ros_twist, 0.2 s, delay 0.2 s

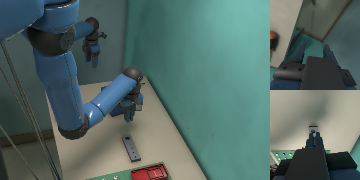R 439 -118 114, 0 -1 -100, 99 -13 0, 8. L 551 360 76, 0 0 -100, 1 100 0, 55. Base. Camera -215 -873 1076, 52 58 -63, 79 -61 9

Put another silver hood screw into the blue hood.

right_twist: {linear: {x: 0.056, y: 0.259, z: 0.049}, angular: {x: 0.01, y: 0.00, z: 0.56}}
right_gripper: {position: 0.000}
left_twist: {linear: {x: 0.000, y: 0.000, z: 0.000}, angular: {x: 0.00, y: 0.00, z: 0.00}}
left_gripper: {position: 0.055}
cmd_vel: {linear: {x: 0.000, y: 0.000}, angular: {z: 0.00}}
